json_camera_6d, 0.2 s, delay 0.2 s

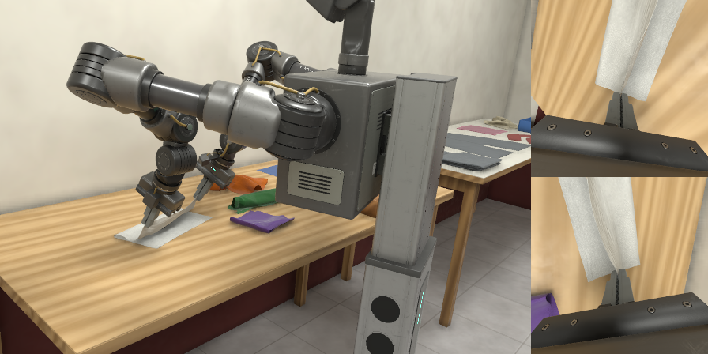R -201 56 1469, -54 78 31, -78 -61 18, 2. L -300 112 1246, -44 74 51, 78 60 -18, 2. Base. Camera 1346, 7 -96 -28
{"right": {"position": [-0.201, 0.056, 1.469], "rotation": [-0.328, 0.147, -0.933, -0.776, -0.606, 0.177], "gripper": 0.002}, "left": {"position": [-0.300, 0.112, 1.246], "rotation": [0.439, -0.323, 0.839, 0.783, 0.595, -0.181], "gripper": 0.002}, "base": [0.000, 0.000, 0.000]}

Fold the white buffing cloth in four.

{"right": {"position": [-0.192, 0.080, 1.471], "rotation": [-0.330, 0.163, -0.930, -0.745, -0.650, 0.150], "gripper": 0.000}, "left": {"position": [-0.290, 0.137, 1.248], "rotation": [0.438, -0.307, 0.845, 0.747, 0.647, -0.152], "gripper": 0.000}, "base": [0.000, 0.000, 0.000]}
